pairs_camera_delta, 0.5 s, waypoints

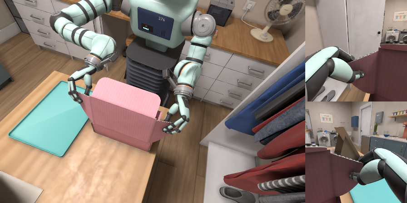R -227 -7 504, 8 99 10, -83 13 -55, 0, tips 12 35 103, 18 45 104, 3 47 107. L 42 83 485, -66 73 15, -49 -58 65, 0, tips 13 -33 104, 21 -43 105, 4 -45 105. Base. Camera 1439, 14 -58 -80

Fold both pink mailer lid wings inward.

R: position x=+16 y=-4 z=+7 rotation rx=+3.9 ry=+14.2 rz=+1.5 thumb thumb_x=+3 thumb_y=+11 thumb_z=-4 index index_x=-1 index_y=-6 index_z=-3 middle middle_x=+1 middle_y=-11 middle_z=-6 | L: position x=-9 y=-12 z=+8 rotation rx=+11.6 ry=-8.4 rz=-2.5 thumb thumb_x=+2 thumb_y=-16 thumb_z=-6 index index_x=-4 index_y=+11 index_z=-5 middle middle_x=+0 middle_y=+6 middle_z=-3
